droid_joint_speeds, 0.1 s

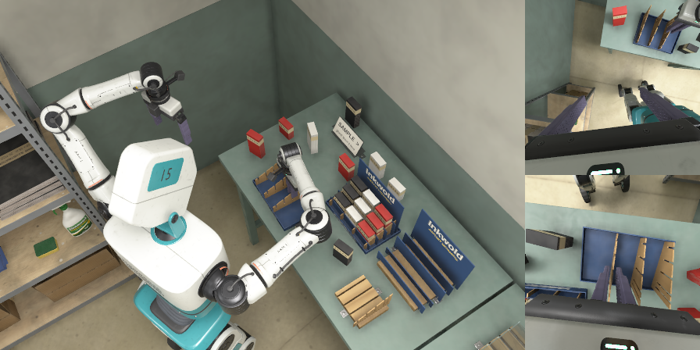R joints 92 15 -101 71 -85 80 -102, 539 -65 80, 0 1 -100, 38 92 1, 15. L joints -10 138 40 101 -38 98 -143, 347 270 412, 0 0 -100, 0 -100 0, 128. Torso joints 405. Base. Camera -188 -675 1716, 37 39 -84, 62 -78 -8

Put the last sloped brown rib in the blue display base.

[0.25, 0.10, 0.14, 0.11, 0.15, 0.26, 0.01, 0.88, 0.00, 0.00, 0.00, 0.00, 0.00, 0.00, 0.00, 0.00, 0.000, 0.000, 0.000, 0.00]
